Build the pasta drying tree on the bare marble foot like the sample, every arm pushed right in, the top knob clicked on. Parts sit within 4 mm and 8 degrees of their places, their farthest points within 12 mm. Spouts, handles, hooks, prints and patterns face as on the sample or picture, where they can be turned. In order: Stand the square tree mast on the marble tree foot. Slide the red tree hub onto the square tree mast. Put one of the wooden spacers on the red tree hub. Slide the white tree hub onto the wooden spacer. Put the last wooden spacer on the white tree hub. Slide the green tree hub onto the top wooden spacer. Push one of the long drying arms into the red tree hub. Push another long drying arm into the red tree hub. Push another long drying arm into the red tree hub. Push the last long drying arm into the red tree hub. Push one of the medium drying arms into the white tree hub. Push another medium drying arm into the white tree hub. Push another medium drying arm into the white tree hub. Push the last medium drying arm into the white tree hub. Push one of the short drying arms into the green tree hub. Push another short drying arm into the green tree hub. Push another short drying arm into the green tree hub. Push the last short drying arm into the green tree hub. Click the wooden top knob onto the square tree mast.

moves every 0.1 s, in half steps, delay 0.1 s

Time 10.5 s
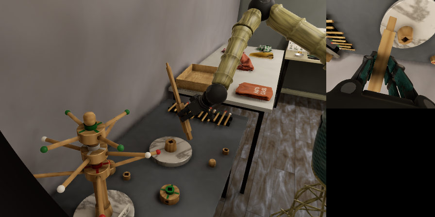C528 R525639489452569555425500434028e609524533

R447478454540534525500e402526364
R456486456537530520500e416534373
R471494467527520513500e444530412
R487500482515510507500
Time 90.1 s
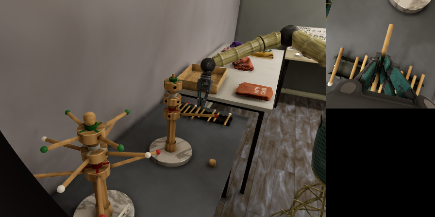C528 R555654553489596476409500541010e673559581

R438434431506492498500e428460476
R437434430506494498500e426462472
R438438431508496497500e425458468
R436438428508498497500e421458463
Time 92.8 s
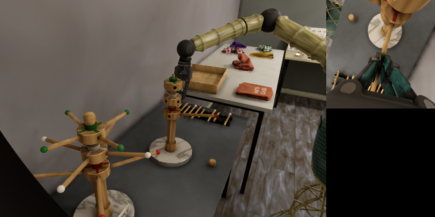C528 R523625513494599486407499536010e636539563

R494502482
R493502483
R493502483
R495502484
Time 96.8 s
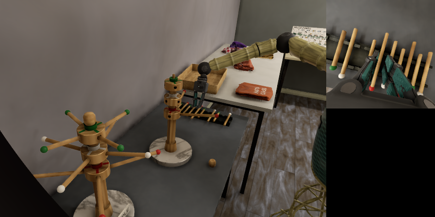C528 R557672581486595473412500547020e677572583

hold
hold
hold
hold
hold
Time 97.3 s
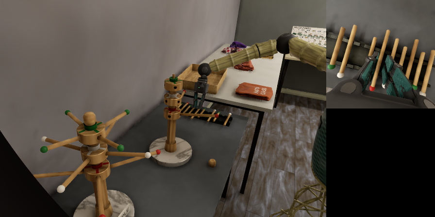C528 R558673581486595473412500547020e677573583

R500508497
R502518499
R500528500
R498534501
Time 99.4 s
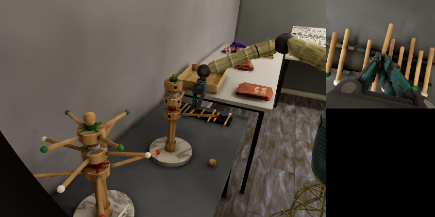C528 R554673579483595475418500557010e675572583

R418446448503556498500
R410444444503560498500e432448478
R409446440502560496500e425448471
R411450438502560496500e417446464
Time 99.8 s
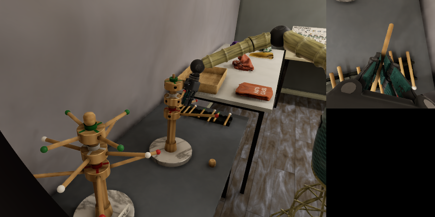C528 R536661568476596486448500586010e663562579

R408450438500562497500e411440456
R412452436500564497500e405442447
R414452432502566496500e402446440
R414452429502568496500
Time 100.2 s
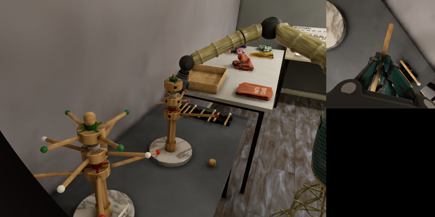C528 R516650554474597498494500600010e644550569

R416454428500568497500
R418456424500568497500e401456414
R421456421500568497500e407466412
R425456416498570497500e406472405
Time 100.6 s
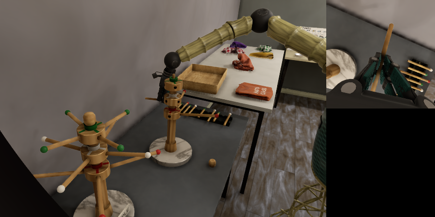C528 R497640538479597510544500590010e621539552

R428458411499568498500e411476401
R433460408499568498500e419482398
R440462403497568500500e423488397
R447464400497566500500e432494399
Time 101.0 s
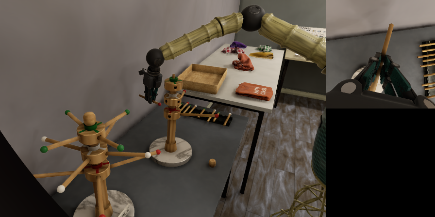C528 R482631518489598517583500556010e602534531

R455468394500566500500e439496398
R466470389500566500500e447498403
R480476386498562501500e458494412
R493478384498558501500e467492420
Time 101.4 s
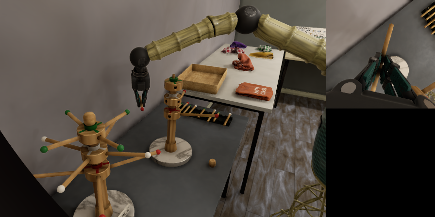C528 R473625494498598519600500509010e588533508

R508484385498552501500
R523490385497544500500
R538494389497534500500
R553500393498522501500e505460466
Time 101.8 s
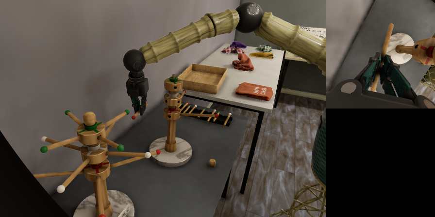C528 R476622469504598517596501472010e583529492

R563504403498510501500e514458482
R569506418497504500500e516460488
R566508438e516464495
R556508457e516472501
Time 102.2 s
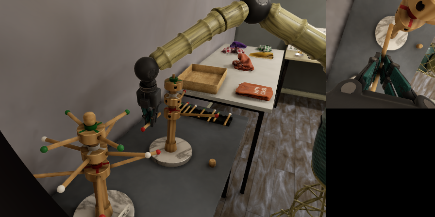C528 R489623448505599517593502464010e586519486

R539508479
R523504494
hold
R503500500
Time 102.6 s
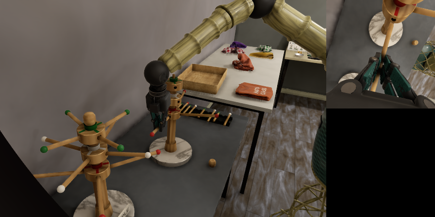C528 R497624444505599516594501465010e589514486

hold
hold
R501500504
R503500508
R505500511497500500500
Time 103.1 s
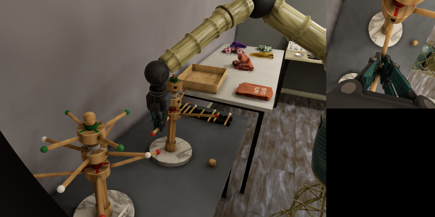C528 R497624445505599516594501465010e589514487

R506500515
R506502518
R506502518
R505500516
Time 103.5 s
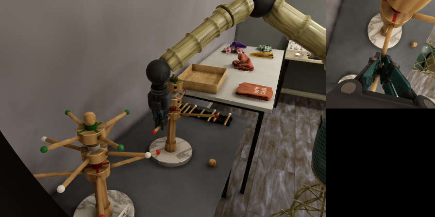C528 R498625448505599514594500465010e590514489

R505500516
R506502518e506500515
R507502517e506500515
R506502515e505498511
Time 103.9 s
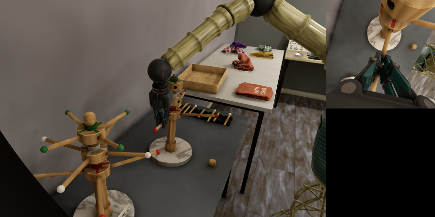C528 R500625452505599514593500464010e591513492

R504500512e503498508
Re502498503
R500502500
R499502496
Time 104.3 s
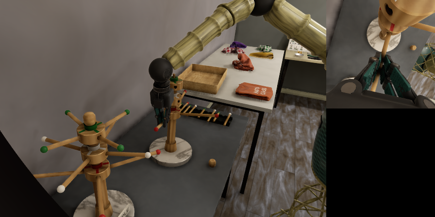C528 R500625453505599514594500465010e592513494

R498502494
hold
hold
hold
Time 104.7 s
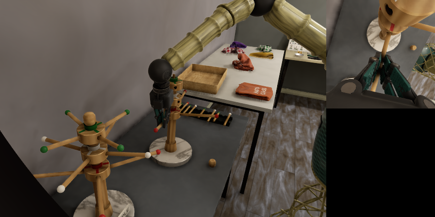C528 R500626453505599515593500464010e592513493

R500500500500500500523
hold
hold
hold
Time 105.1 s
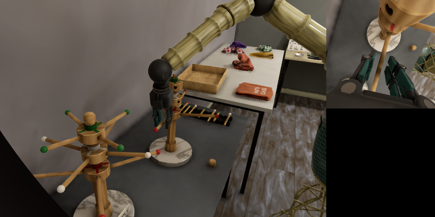C528 R500626453505599515593500464033e592513493

R499494498
R498486494
R494474495500496500500
R488462501500490500500e506494505
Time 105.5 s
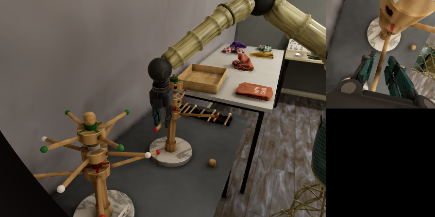C528 R499624452505599515594500465033e592512492

R477456519500480500500e506502518
R464456543498466501500
R455462567498456501500
R452466587500448500500e506524550
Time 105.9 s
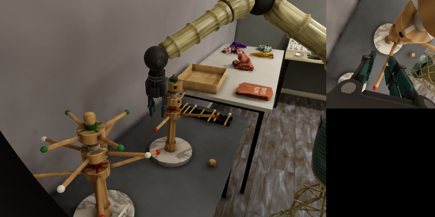C528 R493614459502599515599500484033e593512496

R455472602500444500487e509530560
R461478610500440500500e515528565
R470482613501436502500e520528569
R482490612501436502500e528526573
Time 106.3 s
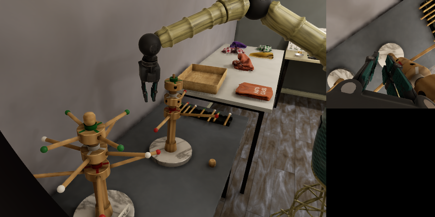C528 R484608481496599514596500528020e596518508

R496498614501434502500e536526580
R509508615501432502500e545526586
R522518612502432503500e550530590
R530526607502432503500e557532589
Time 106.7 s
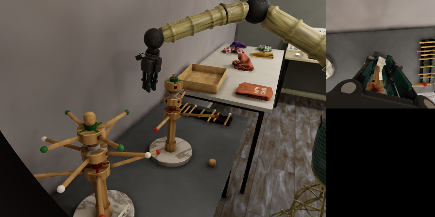C528 R484609507488599511570500571020e603524526

R538534601502434503500e564536589
R544542599501436504500e569542588
R551550594501438504500e570546583
R553552590501438504500e571548577
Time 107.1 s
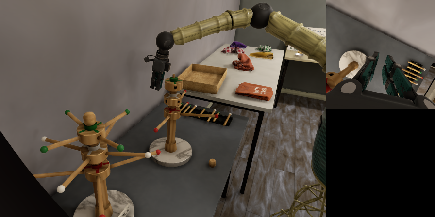C528 R493617529481598505528501596020e617532546

R555556586501440504500e570556573
R554558582501444504500e570558566
R556562581499446506500e565562559
R557566579498446504500e563566553
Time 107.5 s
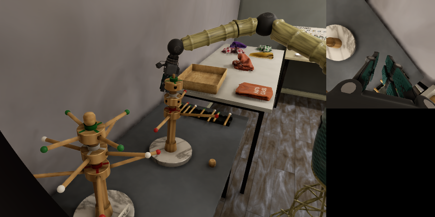C528 R505630548477597496483500599020e632544562

R556568578498448504500e556562543
R553568577499450506500e551560537
R554568575498452504500e548566532
R554570575498452504500
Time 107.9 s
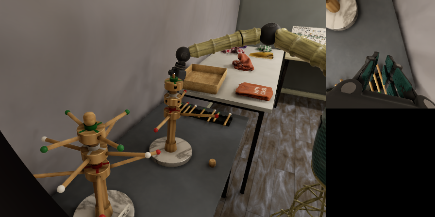C528 R517645566478596486447500585020e645558572

R554574575498454504500
R551576574498456504500
R548572569500460503500e517556510
R542568561498466501500e509556506
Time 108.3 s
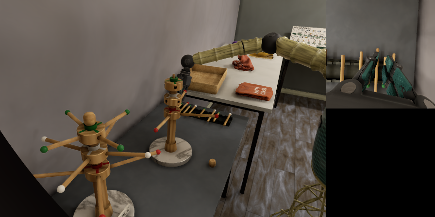C528 R529662583482596477422500562020e653571577

R531556547498474501500
R522538531498482501500
R511518515501490502500
R504506505
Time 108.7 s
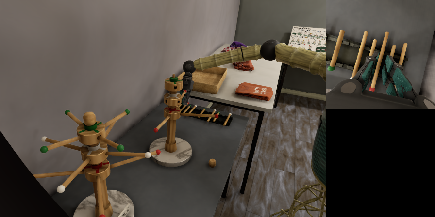C528 R535673592486595472412500547020e654581577

hold
hold
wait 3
R499496498
hold
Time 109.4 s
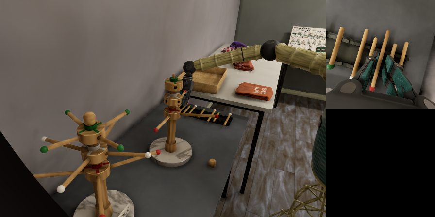C528 R536673593486595473411500547020e654581577

hold
hold
R499506498
R500512500
R502520499
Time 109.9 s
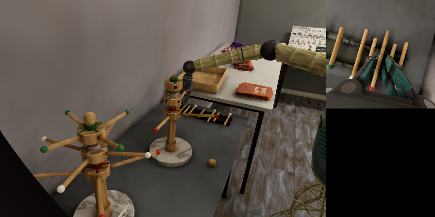C528 R535673592486595473411500547020e654581577

R502524499
R500528500
R500526500
R500518500
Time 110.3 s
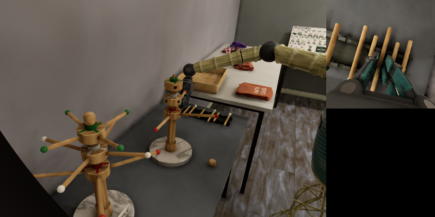C528 R536679593486595473411500546020e653584577

R500510500
R502504499
hold
hold
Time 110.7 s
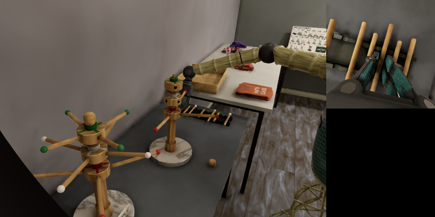C528 R536682593486595473411500546020e652585576

R499498498500500500480
hold
hold
hold
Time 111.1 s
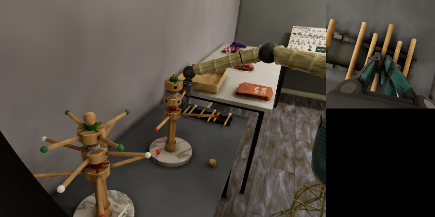C528 R536682593486595473411500546011e652585576

hold
hold
R500492500
R498480497500498500500e501498502
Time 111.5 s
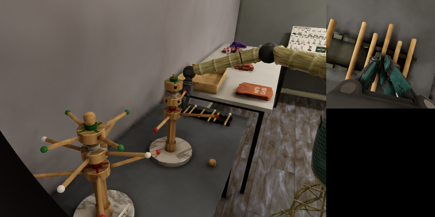C528 R536681593486595473411500546010e652585576

R493464487502494499500e498492501
R485452476502486499500e490482497
R471442457502476499500
R459438440503468498500
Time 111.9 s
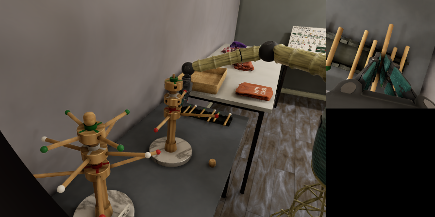C528 R533673589488595473408500539010e652583576

R450442430506462498500
R442444423506458498500e432476470
R436448418506452498500e426482462
R433454420507448500500
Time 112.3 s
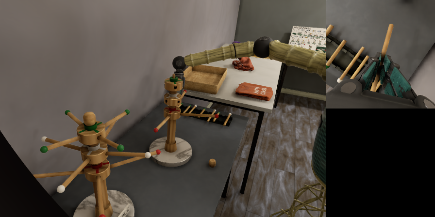C528 R522660574498597474401500510010e640576572

R429456418506444501500
R430460417506444501500e416486445
R432466416507444503500e422488443
R432468413507442503500e423486437
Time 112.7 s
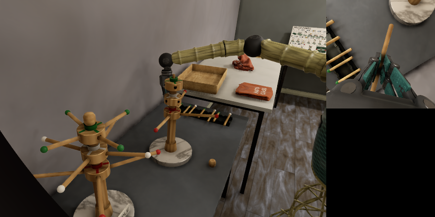C528 R506652556507598480405500468010e622572561

R437468410505444504500e427490439
R439464406505448504500e437486440
R446464408502452503500e442486441
R449460406501454502500e445486438
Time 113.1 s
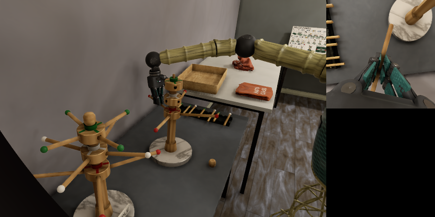C528 R493644536512599488426501433010e606569547

R451458405501458502500
R454456405501462502500
R459454406501468502500
R462452407500472500500e459486436
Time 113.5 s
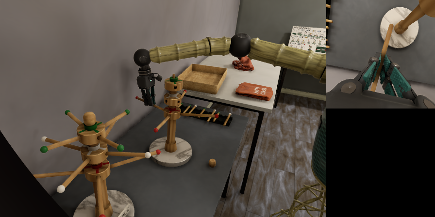C528 R482635515514599492451500413010e594565533

R466456416500480500500
R472464427500486500500
R481472447
R491482467498498501500
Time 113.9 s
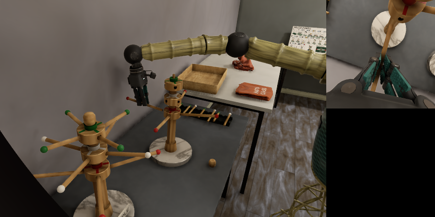C528 R475626497515599495463501407010e586562519

R498492487
hold
hold
hold
hold
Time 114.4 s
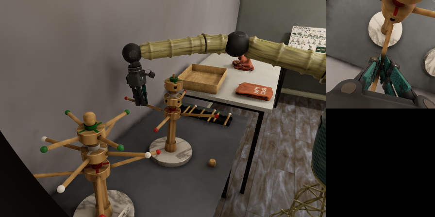C528 R475624495515599494463500407010e585560517

hold
R501500502
hold
R500500500
R500500500
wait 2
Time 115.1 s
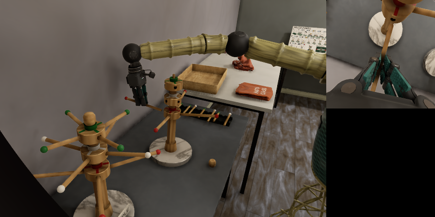C528 R475625495515599494463500407010e585560517

R503500498
R509500496502498499500
R514500495
R517502493
R517502493
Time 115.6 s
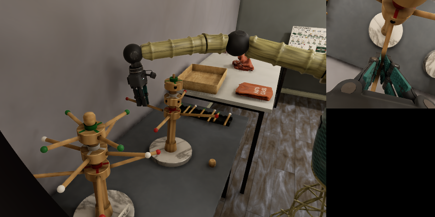C528 R476625494515599495464501407010e586559518

R517500493e511500519
R516500491e510502517
R517502493
R517502493
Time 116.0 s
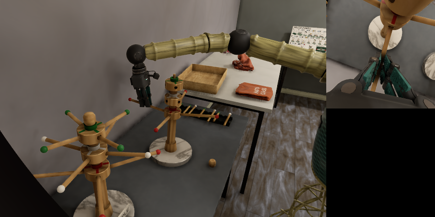C528 R480625493515599495464501407010e588559522

R517502493
R514502495
R512500496
R506500498
